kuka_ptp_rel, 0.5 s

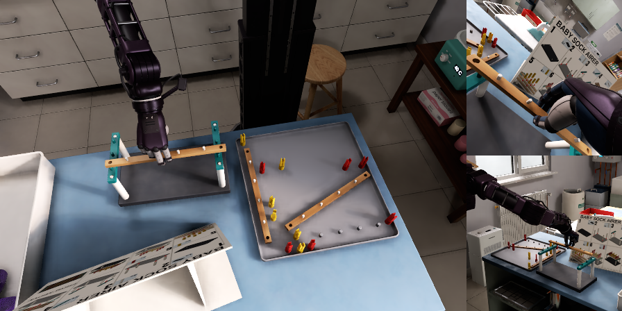R joints 8 74 -32 96 50 -34 31, 446 -412 171, 2 0 -100, 100 -4 2, 12, tips 13 25 104, 20 50 105, 6 51 105, -9 35 50, -18 34 46. Torso joints 898. Base. Camera 879 -307 809, -53 7 -84, 17 99 -3

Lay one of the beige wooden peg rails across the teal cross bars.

PTP_REL {A1 0.43, A2 -0.30, A3 -0.40, A4 -1.58, A5 1.42, A6 0.82, A7 -1.91}
GRIP(0.0)
